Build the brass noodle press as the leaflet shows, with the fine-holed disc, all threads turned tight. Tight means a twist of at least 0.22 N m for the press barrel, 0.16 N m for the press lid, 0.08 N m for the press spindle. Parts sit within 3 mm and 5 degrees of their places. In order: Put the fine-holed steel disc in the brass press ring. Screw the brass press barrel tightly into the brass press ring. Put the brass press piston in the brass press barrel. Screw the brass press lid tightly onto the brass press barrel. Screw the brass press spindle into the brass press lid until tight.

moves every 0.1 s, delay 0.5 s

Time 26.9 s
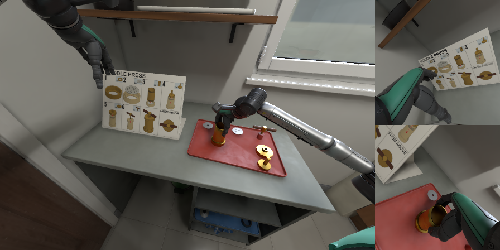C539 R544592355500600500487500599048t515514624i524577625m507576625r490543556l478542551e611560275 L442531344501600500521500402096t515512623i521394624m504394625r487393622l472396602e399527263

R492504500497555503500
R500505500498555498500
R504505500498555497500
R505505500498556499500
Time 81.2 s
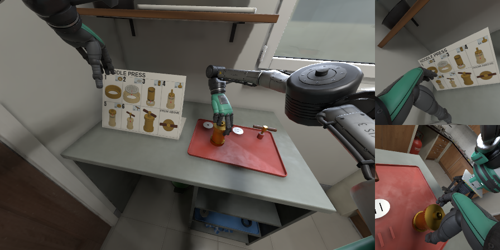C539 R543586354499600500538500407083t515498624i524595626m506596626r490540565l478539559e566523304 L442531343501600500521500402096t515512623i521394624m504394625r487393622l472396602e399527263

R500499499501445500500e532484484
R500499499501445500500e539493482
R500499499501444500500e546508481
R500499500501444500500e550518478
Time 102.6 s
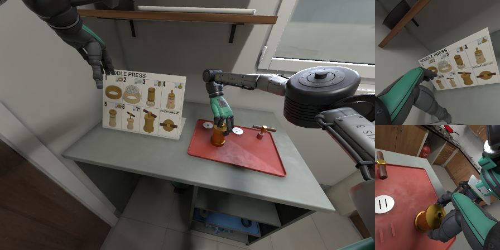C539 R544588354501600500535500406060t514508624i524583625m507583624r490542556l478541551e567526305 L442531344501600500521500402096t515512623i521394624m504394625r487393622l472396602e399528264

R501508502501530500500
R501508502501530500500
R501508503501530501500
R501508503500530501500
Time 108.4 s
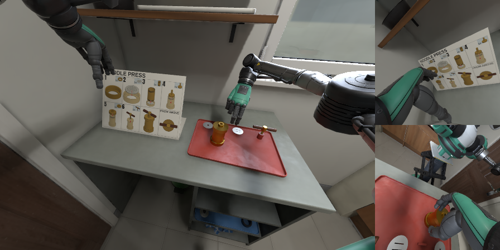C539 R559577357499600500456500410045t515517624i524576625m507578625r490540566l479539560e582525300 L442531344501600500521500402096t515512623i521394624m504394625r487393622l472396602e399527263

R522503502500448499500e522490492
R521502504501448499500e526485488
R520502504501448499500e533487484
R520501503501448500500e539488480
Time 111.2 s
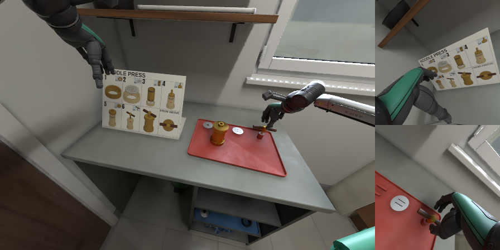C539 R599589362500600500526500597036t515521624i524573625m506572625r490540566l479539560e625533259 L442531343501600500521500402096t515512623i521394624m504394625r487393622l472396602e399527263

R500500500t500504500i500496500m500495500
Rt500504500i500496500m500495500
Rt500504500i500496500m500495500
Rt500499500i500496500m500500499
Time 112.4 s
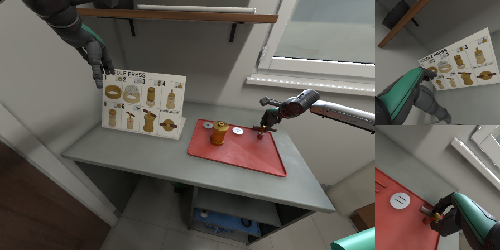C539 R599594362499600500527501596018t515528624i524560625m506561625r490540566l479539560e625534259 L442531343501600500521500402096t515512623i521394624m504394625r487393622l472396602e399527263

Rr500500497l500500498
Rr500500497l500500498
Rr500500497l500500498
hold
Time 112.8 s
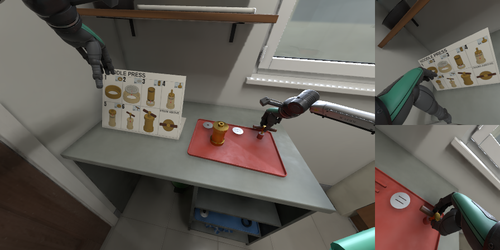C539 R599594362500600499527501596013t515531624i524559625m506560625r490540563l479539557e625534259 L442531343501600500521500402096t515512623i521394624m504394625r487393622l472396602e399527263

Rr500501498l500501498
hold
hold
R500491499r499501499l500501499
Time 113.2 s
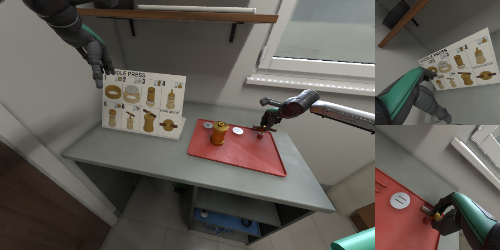C539 R599594362499600499527501596013t515532624i524559625m506560625r490540560l479540554e625534259 L442531343501600500521500402096t515512623i521394624m504394625r487393622l472396602e399527263

R499480499
R497465499
R492455498500501500500r500502499
R478453496500504500500t501520493i498490497m500489495
R463460495500506500500t501523491i498489496m500488494
R453469494500507500500t502525490i498488495m499487494
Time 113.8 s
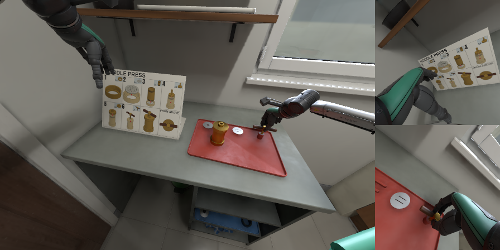C539 R599593362500600499527501596013t515532624i524559625m506560625r490541557l478541552e625534259 L442531343501600500521500402096t515512623i521394624m504394625r487393622l472396602e399527263

R448477493500507500500m499487494
R446482492499507500500e483478525
R445485492499507500500
R444487492500507500500
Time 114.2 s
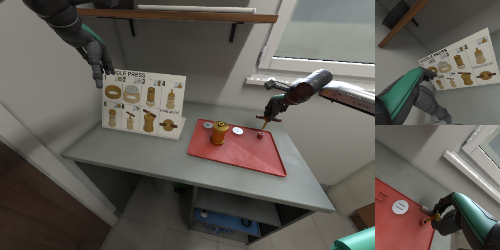C539 R595577361499600500529500596013t515532624i523559625m506560625r490543556l478541551e624531260 L442531343501600500521500402096t515512623i521394624m504394625r487393622l472396602e399527263

R445492492500507500500
R448494493500506500500
R454497494499505500500e470483524
R469502496499503500500e478488516
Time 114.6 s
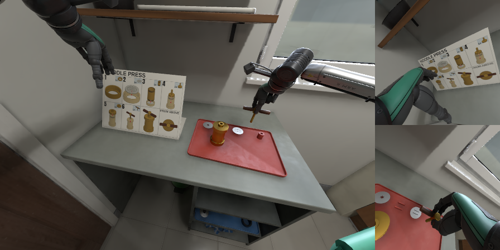C539 R574567358499600500539500592012t515532624i524559625m506560625r490543556l478541551e619524269 L442531343501600500521500402096t515512623i521394624m504394625r487393622l472396602e399527263

R484505498
R495504498
hold
hold
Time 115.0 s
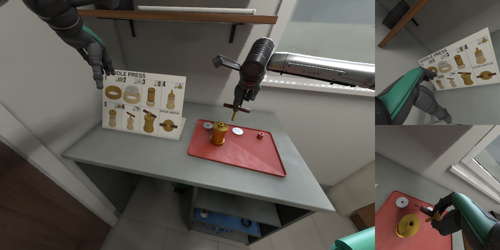C539 R551563356500600501548499588012t515532624i524559625m506560625r490543556l478541551e608516281 L442532344501600500521500402096t515512623i521394624m504394625r487393622l472396602e399528263

hold
hold
R500500500502500500500
R500502500504500499500
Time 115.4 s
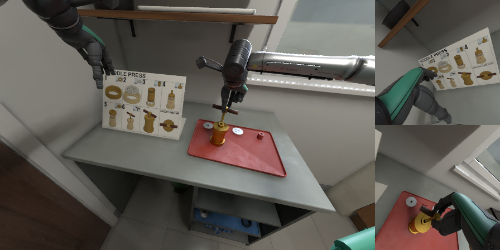C539 R542564355500600500551500586012t515532624i524559625m506560625r490543556l478541551e602513286 L442531344501600500521500402096t515512623i521394624m504394625r487393622l472396602e399528263

R500504500504500499500
R500504500
R500504500
R500504500
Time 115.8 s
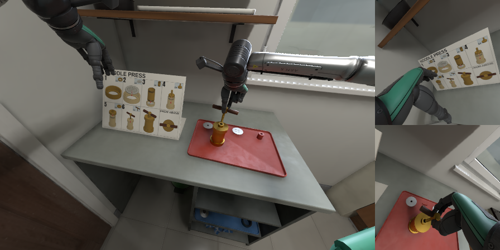C539 R542564355500600500551500586012t515532624i524559625m506560625r490543556l478541551e602513286 L442532344501600500521500402096t515512623i521394624m504394625r487393622l472396602e399528263

R500504500
R500504500
R500504500t502524491m500486493
R500505500
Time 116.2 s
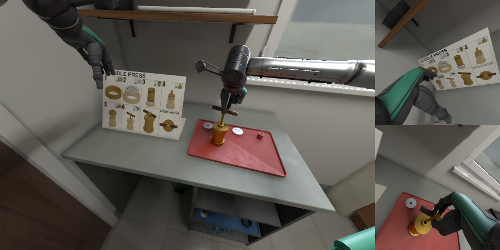C539 R542566355501600504551496586012t515532624i524559625m506560625r490543556l478541551e602514285 L442532344501600500521500402096t515512623i521394624m504394625r487393622l472396602e399528263

R500499500
R500499500
hold
hold
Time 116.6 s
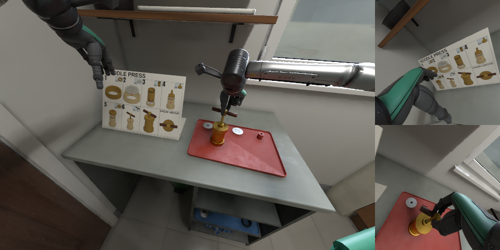C539 R542567355501600504551496586012t515532624i524559625m506561625r490543556l478541551e602515286 L442531344501600500521500402096t515512623i521394624m504394625r487393622l472396602e399528263

hold
hold
R500500500500505500500
R500502500500513500500
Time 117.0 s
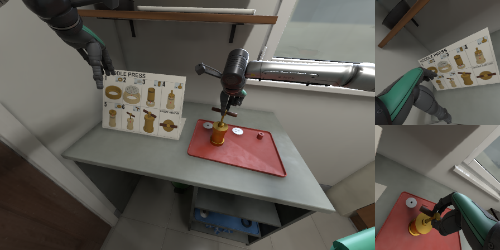C539 R542567355501600504551496586012t515532624i524558624m507561625r490543556l478541551e602515286 L442532344501600500521500402096t515512623i521394624m504394625r487393622l472396602e399528263

R500503500500525501500
R500503500500539502500
R500503500500549502500
R499502500500553502500
R499502500499554502500
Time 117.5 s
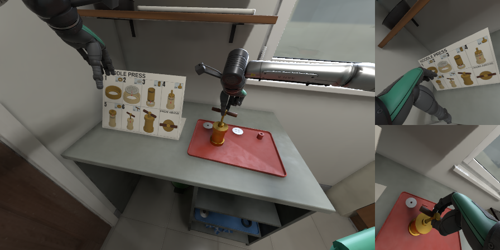C539 R542567355501600504553496585012t515532624i524558624m507561625r490543556l478541551e602515286 L442531344501600500521500402096t515512623i521394624m504394625r487393622l472396602e399528263

R499503499499554502500
R498503499500550502500
R498502499500541502500
R499501499500529502500t504524490i497490496m498484492
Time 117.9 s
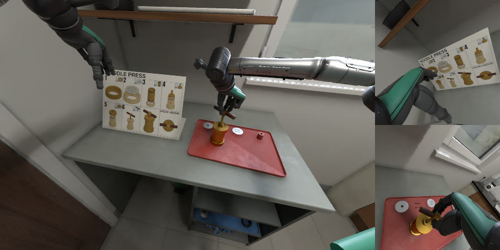C539 R543568355501600505588497548012t514532624i524558624m507561625r490543556l478541551e591513293 L442531344501600500521500402096t515512623i521394624m504394625r487393622l472396602e399528263

R499501499500515501500
R499501500
hold
hold
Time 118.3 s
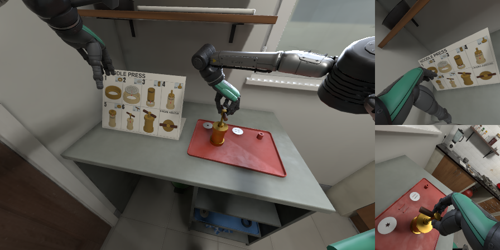C539 R543568355502600504597500474012t514532624i524558624m507561625r490543556l478541551e575513299 L442531344501600500521500402096t515512623i521394624m504394625r487393622l472396602e399528263

Rt498496500i500505500m500506500e498496499
Rt496479501
Rt496477500i500512502m501511503
Rt496477499i500512502m502512503
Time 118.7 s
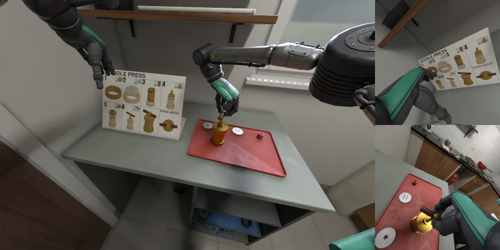C539 R542568355502600504586501449012t515532624i523559624m506561624r490543556l478541551e569510300 L442532344501600500521500402096t515512623i521394624m504394625r487393622l472396602e399528263

Rt498489499i501512502m502512503
Rt499496500i500512501m500512502
Rt500501500i500512500m498512501
Ri499512500m498512501
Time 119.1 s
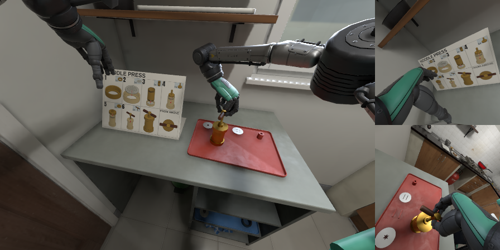C539 R542568355502600504586501449021t513527624i523563625m505564624r490543556l478541551e569509300 L442531344501600500521500402096t515512623i521394624m504394625r487393622l472396602e399527263

Rt500501500i499512499m498513500
Ri499512499m499513500
Ri500512498m499513499
Ri501512497m500513498
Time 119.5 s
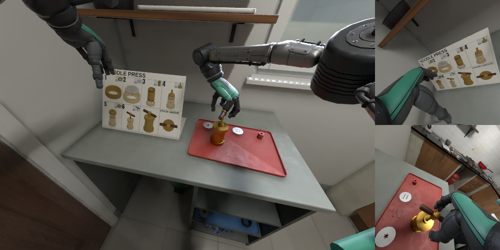C539 R542568355501600504586501449057t510506624i524578627m507579628r490543556l478541551e569509300 L442531343501600500521500402096t515512623i521394624m504394625r487393622l472396602e399527263

R503500501i501512497m500513498
R514501511497500501500i501512496m500513497
R527502520495500501500i500511495m500512496e496506502
R530503518497496501500i500506497m500512495
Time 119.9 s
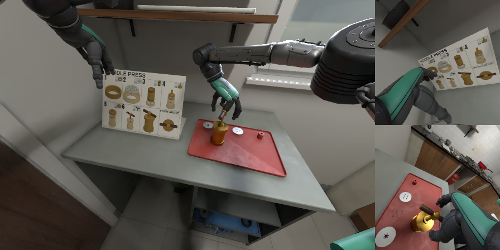C539 R542568355501600504586501449072t510507624i522593626m505595629r490543556l478541551e569509299 L442531343501600500521500402096t515512623i521394624m504394625r487393622l472396602e399527263

R527501509499491500500i500508496m500512495
R527500498500489500500i501509495m500512495
R527500489501489500500m500512494
R523500476501489500500t503501501i501506496m500511493
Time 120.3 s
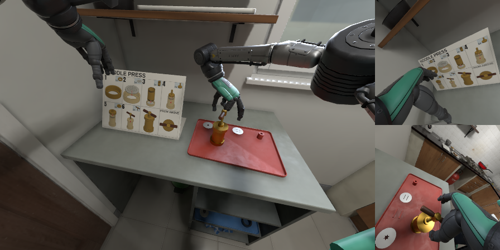C539 R545568357501600503586501449088t510507624i523609623m505612627r490543556l478541551e569510300 L442531344501600500521500402096t515512623i521394624m504394625r487393622l472396602e399527263

R513500467501489500500t506502501i501507495m500511493
R496500465500489500500t506503501i501507495m500508495
R479501470500489500500t504500501i500507495m500505497
R465502484499489499500t502500501i500506495m500505497e489493502
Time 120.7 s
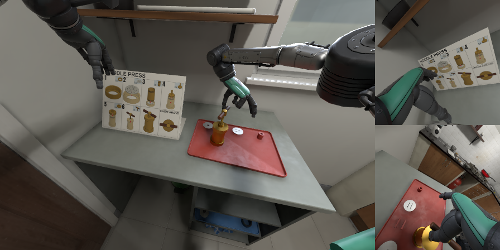C539 R557569361500600499591500458096t509506624i524620617m504628620r490543556l478541551e574510299 L442531344501600500521500402096t515512623i521394624m504394625r487393622l472396602e399528263

R460501501499489499500t501499500i500504496m500504497e474494510
R464501521499489500500t501496500i501504496e466499515
R474502535500489501500t500492499i501504496
R492503542500490501500t500491499
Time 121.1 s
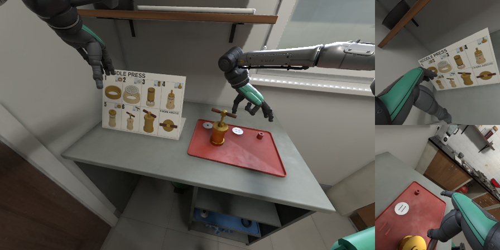C539 R562569349499600501596501473096t516508625i525629611m504642612r490543556l478541551e589506291 L442531344501600500521500402096t515512623i521394624m504394625r487393622l472396602e399528263

R510502542500490500500t496494499i500504496
R527501532501489500500t496500500
R538501518501489500500t496504500
R541501499501489500500t499507501i500504496
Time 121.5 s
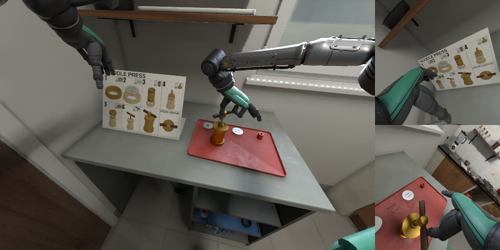C539 R547570349500600500599500490096t517509625i525633608m504646609r490543556l478541551e581505294 L442532344501600500521500402096t515512623i521394624m504394625r487393622l472396602e399528263

R535501482501489500500t502508501
R518500469501489500500t504506501i501504496
R501501464501489500500t504502501i501504496e529493479
R481501468500489500500t500497500i501504496
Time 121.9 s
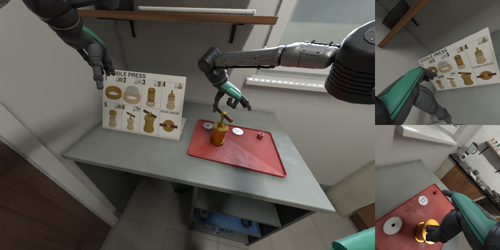C539 R549571365500600499600500505096t514500624i525635606m504647609r490543556l478541551e575508298 L442532344501600500521500402096t515512623i521394624m504394625r487393622l472396602e399528263

R467501478499489500500t499492499i500502498
R459501496500489500500t499487498
R459502513500489500500t500487497
R469502530499490500500t498494498
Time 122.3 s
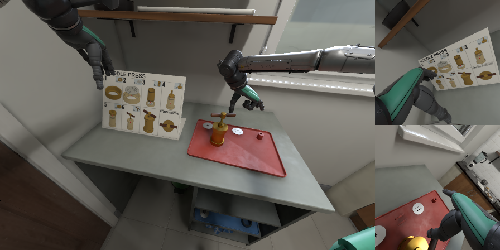C539 R562572360500600500598500521096t516507625i525637604m504647609r490543556l478541551e591507290 L441532344501600500521500402096t515512623i521394624m504394625r487393622l472396602e399528263

R484502541499490500500t496507499
R503501542500489501500t496514501
R520501536501489501500t497512502e508514503
R535501522502489500500t499508501
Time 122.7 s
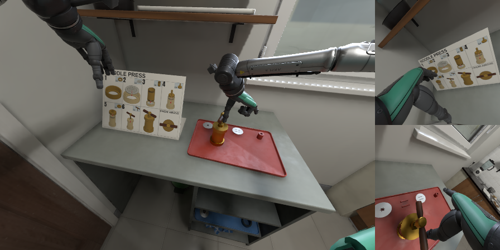C539 R551572351500600500593500537096t516502625i526641601m504647609r490543556l478541551e591504289 L442531344501600500521500402096t515512623i521394624m504394625r487393622l472396602e399528263

R541501505501489500500t499505500
R535501486501489500500t499505500e544511479
R523501471501489500500t499503500e544514476
R505501464501490500500e534510478
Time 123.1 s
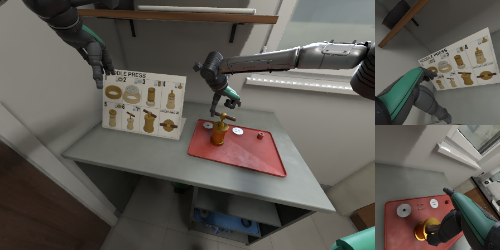C539 R543573365500600499586501551096t512502623i526641601m504647609r490543556l478541551e582506295 L442531344501600500521500402096t515512623i521394624m504394625r487393622l472396602e399527263

R487501464500490500500e519503485
R469501474500489500500e501495497
R459502488499489500500e487494509
R457501508499489500500e475494518
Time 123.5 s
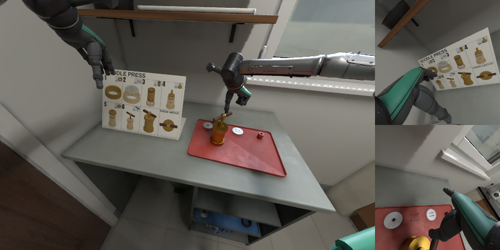C539 R557574369500600499576500564096t512510625i526641601m504647608r490543556l478541551e595511290 L442531344501600500521500402096t515512623i521394624m504394625r487393622l472396602e399528263

R463502524499489500500e471496520
R478502536500489500500
R495501541501489500500
R515501536501489501500
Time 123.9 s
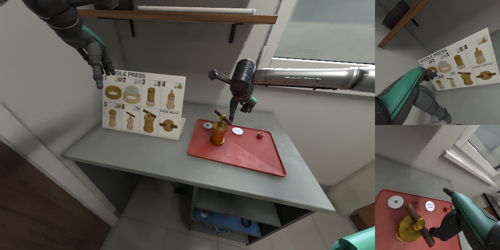C539 R553575355500600501565500576096t510513625i526641601m504647608r490543556l478541551e604513284 L442531344501600500521500402096t515512623i521394624m504394625r487393622l472396602e399528263

R529501526501489501500
R537500508501490500500
R537501490501490500500
R526501474501489500500
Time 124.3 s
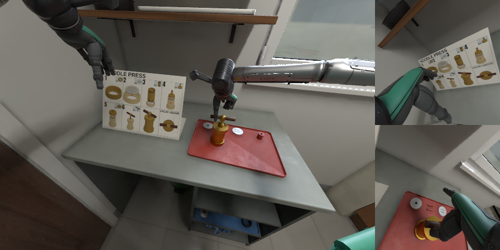C539 R539576363500600499552500585096t510511624i526641601m504647608r490543556l478541551e593512291 L442532344501600500521500402096t515512623i521394624m504394625r487393622l472396602e399528263

R511501464500489500500
R491501462500489500500
R474501467500489500500e506497492
R461502482500489500500e491492507
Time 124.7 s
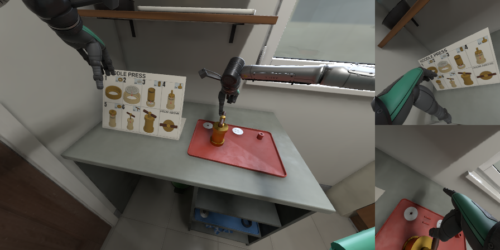C539 R548576374500600499538500592096t511511625i526641601m504647608r490543556l478541551e598515289 L442532344501600500521500402096t515512623i521394624m504394625r487393622l472396602e399528263

R456501499499489500500e479489518
R460502517499489500500e474493523
R471502531500490500500e473495522
R490501538500490501500
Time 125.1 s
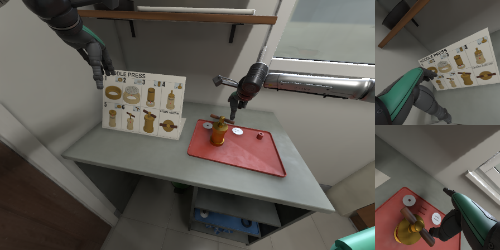C539 R552577361500600500523500597096t511512625i526641601m504647608r490543556l478541551e610519279 L442532344501600500521500402096t515512623i521394624m504394625r487393622l472396602e399528263

R508500538500489501500
R525501527501489500500
R535501513501489500500
R538501493501489501500
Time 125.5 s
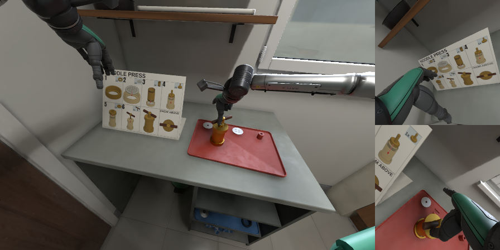C539 R536578359500600500506500600096t510511624i526641601m504647609r490543556l478541551e604515285 L442531344501600500521500402096t515512623i521394624m504394625r487393622l472396602e399528263

R531501477501489501500
R516501464501490500500
R498501458500490499500
R479501463499489499500
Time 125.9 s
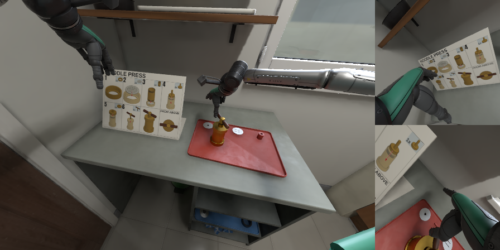C539 R537578373500600499491501600096t511511625i526641601m504647608r490543556l478541551e600517289 L442532344501600500521500402096t515512623i521394624m504394625r487393622l472396602e399528263

R466501473499489500500e497495502
R465502486499489500500
R471501497500489500500
R480500502500489500500
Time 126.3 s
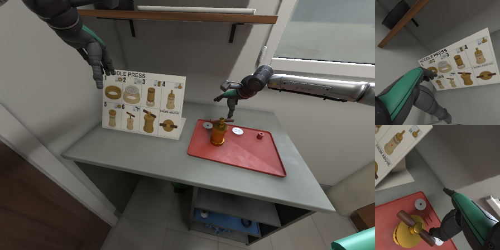C539 R549579365500600501475499597096t511513625i526641601m504647608r490543556l478541551e612522278 L442531344501600500521500402096t515512623i521394624m504394625r487393622l472396602e399528263

R488500502500490501500
R504499502500494501500
R517497501
R516497501
